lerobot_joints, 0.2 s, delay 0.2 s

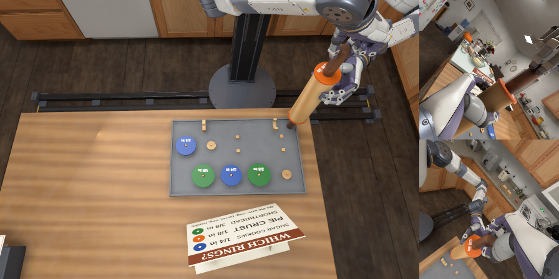R joints 110 1 -65 41 120 -102 -53, 548 59 420, -1 1 -100, -34 94 1, 24, tips 15 27 124, 24 65 126, 6 67 125, -10 41 66, -22 39 59. L joints 56 58 -60 124 15 -20 149, 548 64 286, 17 -99 0, -99 -17 -1, 52, tips 16 -14 124, 24 -81 125, 7 -81 125, -10 -43 56, -22 -42 51. Torso joints 701. Base. Camera 920 -243 880, -35 1 -94, 3 100 0
{"right_j1.pos": 110.3, "right_j2.pos": 0.7, "right_j3.pos": -65.2, "right_j4.pos": 41.0, "right_j5.pos": 120.1, "right_j6.pos": -101.8, "right_j7.pos": -52.8, "right_grip.pos": 25, "right_thumb_x.pos": 15.0, "right_thumb_y.pos": 27.0, "right_thumb_z.pos": 124.2, "right_index_x.pos": 24.1, "right_index_y.pos": 65.5, "right_index_z.pos": 125.7, "right_middle_x.pos": 6.5, "right_middle_y.pos": 67.1, "right_middle_z.pos": 125.1, "right_ring_x.pos": -9.9, "right_ring_y.pos": 40.6, "right_ring_z.pos": 66.2, "right_little_x.pos": -21.6, "right_little_y.pos": 39.2, "right_little_z.pos": 59.0, "left_j1.pos": 56.4, "left_j2.pos": 57.6, "left_j3.pos": -60.2, "left_j4.pos": 123.8, "left_j5.pos": 14.9, "left_j6.pos": -19.6, "left_j7.pos": 149.0, "left_grip.pos": 54, "left_thumb_x.pos": 15.8, "left_thumb_y.pos": -14.2, "left_thumb_z.pos": 124.1, "left_index_x.pos": 23.8, "left_index_y.pos": -81.4, "left_index_z.pos": 125.5, "left_middle_x.pos": 6.7, "left_middle_y.pos": -81.5, "left_middle_z.pos": 125.4, "left_ring_x.pos": -10.3, "left_ring_y.pos": -43.0, "left_ring_z.pos": 56.0, "left_little_x.pos": -22.3, "left_little_y.pos": -42.1, "left_little_z.pos": 51.0, "t1.pos": 701.4, "forward.pos": 0.0, "left.pos": 0.0, "turn_left.pos": 0.0}

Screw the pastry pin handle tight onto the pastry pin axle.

{"right_j1.pos": 110.2, "right_j2.pos": 0.9, "right_j3.pos": -65.3, "right_j4.pos": 41.3, "right_j5.pos": 119.8, "right_j6.pos": -101.7, "right_j7.pos": -52.9, "right_grip.pos": 7, "right_thumb_x.pos": 16.0, "right_thumb_y.pos": 36.2, "right_thumb_z.pos": 121.4, "right_index_x.pos": 23.4, "right_index_y.pos": 59.1, "right_index_z.pos": 124.0, "right_middle_x.pos": 6.5, "right_middle_y.pos": 62.1, "right_middle_z.pos": 123.4, "right_ring_x.pos": -9.9, "right_ring_y.pos": 40.6, "right_ring_z.pos": 64.2, "right_little_x.pos": -20.6, "right_little_y.pos": 39.2, "right_little_z.pos": 58.0, "left_j1.pos": 56.4, "left_j2.pos": 57.6, "left_j3.pos": -60.4, "left_j4.pos": 123.6, "left_j5.pos": 15.0, "left_j6.pos": -19.5, "left_j7.pos": 148.9, "left_grip.pos": 39, "left_thumb_x.pos": 17.4, "left_thumb_y.pos": -54.3, "left_thumb_z.pos": 112.0, "left_index_x.pos": 21.8, "left_index_y.pos": -60.4, "left_index_z.pos": 121.6, "left_middle_x.pos": 6.6, "left_middle_y.pos": -60.5, "left_middle_z.pos": 120.1, "left_ring_x.pos": -10.6, "left_ring_y.pos": -42.5, "left_ring_z.pos": 55.7, "left_little_x.pos": -21.9, "left_little_y.pos": -42.1, "left_little_z.pos": 51.0, "t1.pos": 701.3, "forward.pos": 0.0, "left.pos": -0.1, "turn_left.pos": 0.0}
